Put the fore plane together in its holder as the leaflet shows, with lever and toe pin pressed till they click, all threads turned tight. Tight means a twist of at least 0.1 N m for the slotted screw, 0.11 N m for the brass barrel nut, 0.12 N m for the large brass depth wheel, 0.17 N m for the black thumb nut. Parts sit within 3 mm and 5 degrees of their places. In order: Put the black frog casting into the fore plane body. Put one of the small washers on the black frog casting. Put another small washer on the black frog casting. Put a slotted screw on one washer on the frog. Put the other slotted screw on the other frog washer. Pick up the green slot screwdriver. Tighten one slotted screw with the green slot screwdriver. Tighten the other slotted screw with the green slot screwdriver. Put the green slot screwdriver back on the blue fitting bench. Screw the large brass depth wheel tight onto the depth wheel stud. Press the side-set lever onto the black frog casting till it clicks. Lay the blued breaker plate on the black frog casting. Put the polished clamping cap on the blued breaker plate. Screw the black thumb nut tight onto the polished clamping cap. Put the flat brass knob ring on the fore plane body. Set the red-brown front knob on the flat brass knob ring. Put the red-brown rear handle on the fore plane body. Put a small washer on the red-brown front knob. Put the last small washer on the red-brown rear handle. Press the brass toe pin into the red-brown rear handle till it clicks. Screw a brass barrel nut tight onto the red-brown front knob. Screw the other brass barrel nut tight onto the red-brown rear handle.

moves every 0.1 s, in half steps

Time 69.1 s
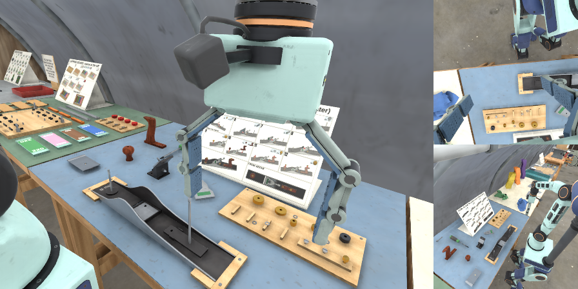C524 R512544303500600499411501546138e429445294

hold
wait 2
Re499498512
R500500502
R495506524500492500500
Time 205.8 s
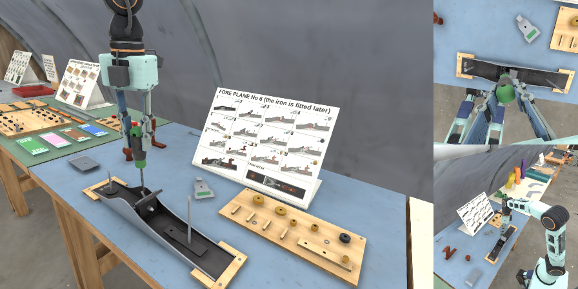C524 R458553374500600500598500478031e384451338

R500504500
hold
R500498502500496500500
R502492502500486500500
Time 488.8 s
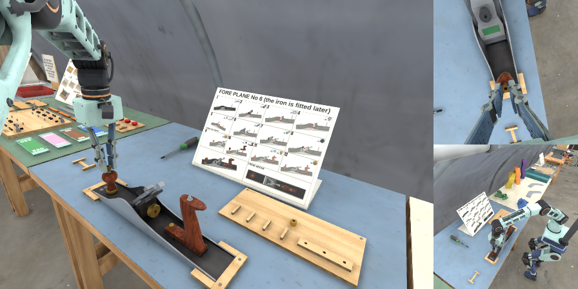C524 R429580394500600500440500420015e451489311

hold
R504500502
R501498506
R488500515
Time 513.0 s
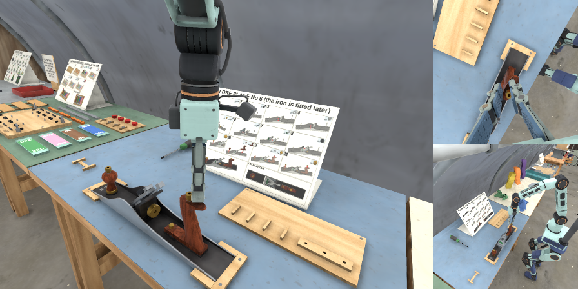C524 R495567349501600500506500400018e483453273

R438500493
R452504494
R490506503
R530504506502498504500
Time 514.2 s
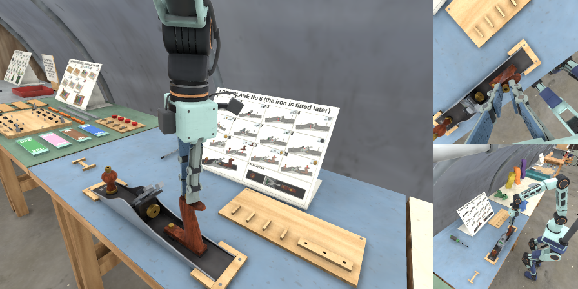C524 R491567348501600500548500412017e483452272

R500498502500500500483
hold
R500500500
hold
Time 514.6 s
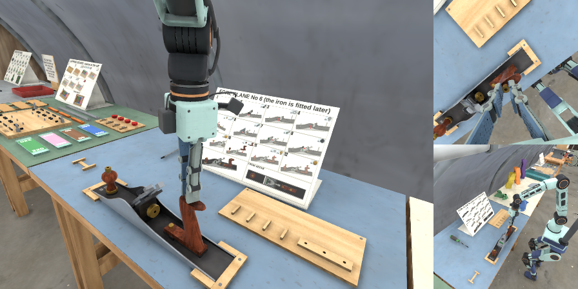C524 R491567348501600500548500412015e483452272

R500500500500502500500
R500500500500516500500
R500500500500532500500
R500500500500540500500
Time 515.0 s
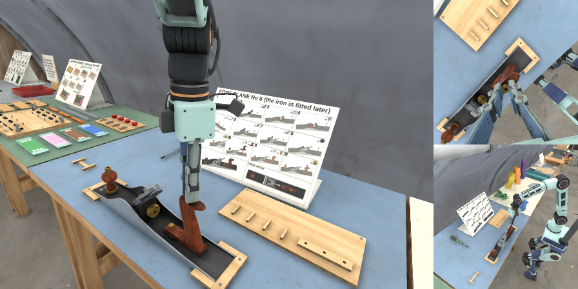C524 R491567348501600500534500406015e483452272

R500500500500542500500
R500500500500534500500
R498500502500524500500
R500500502500520502500
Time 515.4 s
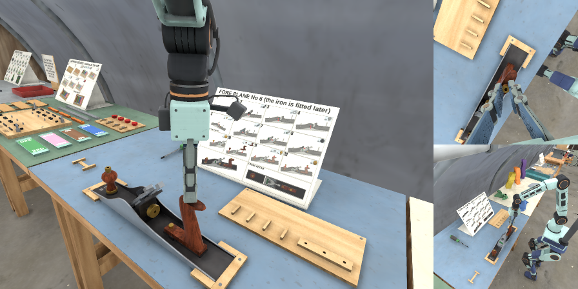C524 R491567348501600500511500401014e482452272

R500500502500518502500
R500500500500496498500
hold
hold
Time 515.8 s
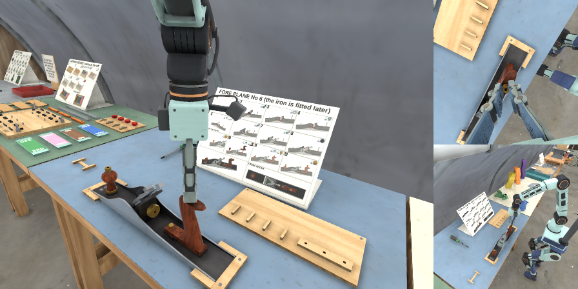C524 R491567348501600500510500401014e482452272

hold
hold
R500500502500512502500
R500500502500526504500
R500500502500534502500
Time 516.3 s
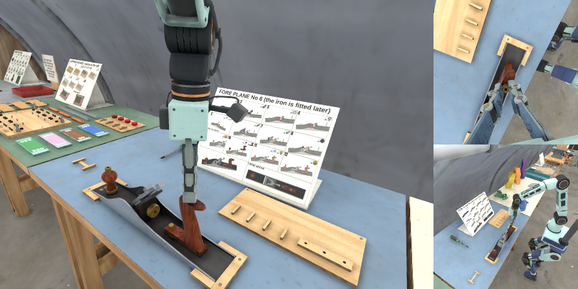C524 R491567348500600500498500400014e482453273

R500500502500532500500
R500500502502520500500
hold
hold
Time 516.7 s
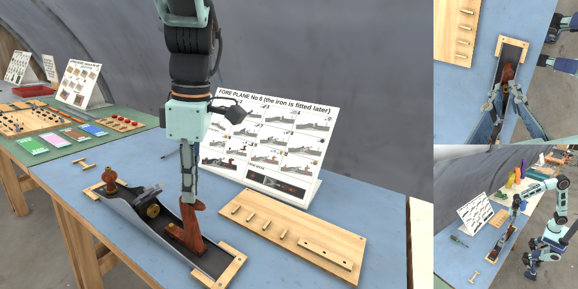C524 R491567348500600500488500401014e482452272

R500500502500502500510
R500500502500502500508
hold
hold
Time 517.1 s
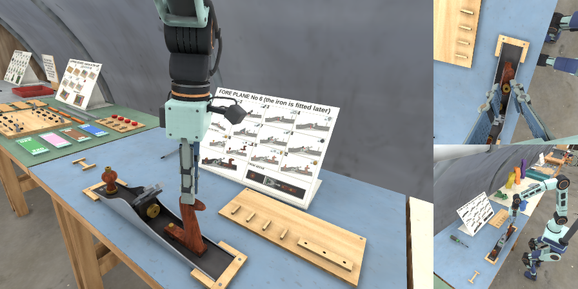C524 R491567348500600500487500401022e482452273

hold
hold
R498474498500500500538
R497446496
R488432484
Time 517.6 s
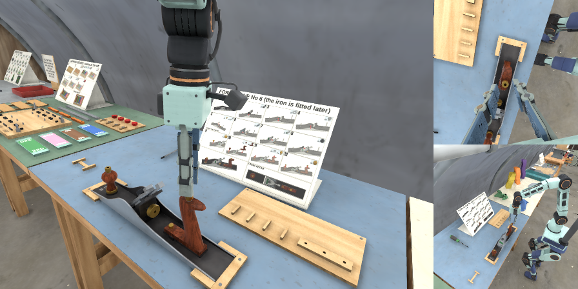C524 R491561347500600500487500401033e481451269

R479432473
R476430469
R476430469
R479442473
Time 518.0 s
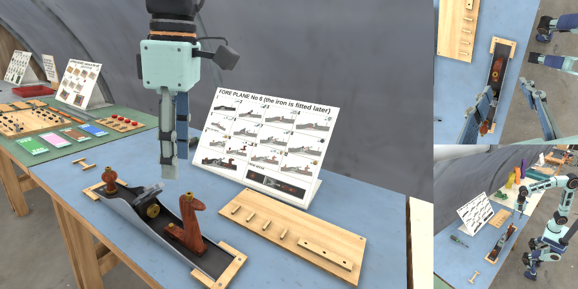C524 R485544340500600501486501401060e477447258

R483454478
R490474487
hold
hold
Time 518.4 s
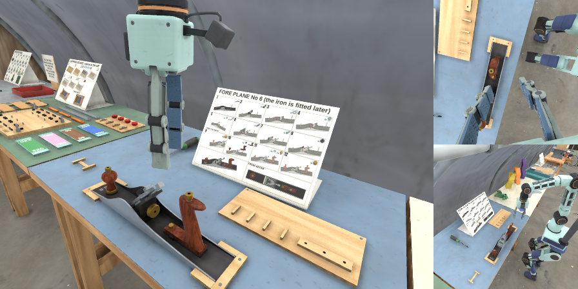C524 R483540338500600500487500401060e476446253

hold
hold
hold
hold
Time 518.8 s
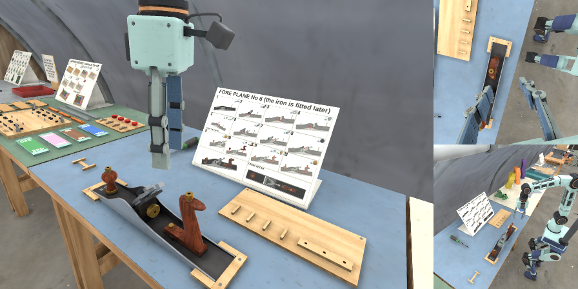C524 R483540338500600500486500401060e476446253

hold
hold
hold
hold
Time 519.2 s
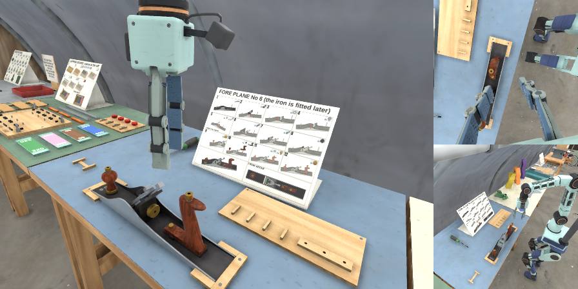C524 R483540338500600500486500401060e476446253

done
